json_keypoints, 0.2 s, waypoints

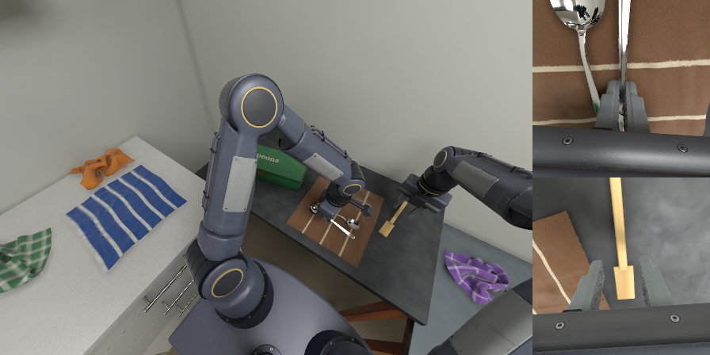R 545 -143 68, 0 0 -100, -19 -98 0, 36. L 404 53 16, 0 0 -100, -99 13 0, 5. Base. Camera 34 44 629, 50 36 -79, 58 -81 0
{"right": {"points": [545.6, -143.2, 188.1, 550.7, -115.9, 68.0, 539.8, -170.7, 68.1]}, "left": {"points": [403.6, 52.8, 136.3, 391.4, 54.8, 16.2, 415.9, 51.4, 16.3]}, "base": [0.0, 0.0, 0.000]}

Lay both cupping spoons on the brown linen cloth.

{"right": {"points": [545.1, -143.1, 173.9, 550.2, -115.7, 53.8, 539.4, -170.6, 53.9]}, "left": {"points": [403.6, 52.8, 136.4, 393.8, 54.4, 16.4, 413.6, 51.7, 16.4]}, "base": [-0.2, -0.2, 0.000]}
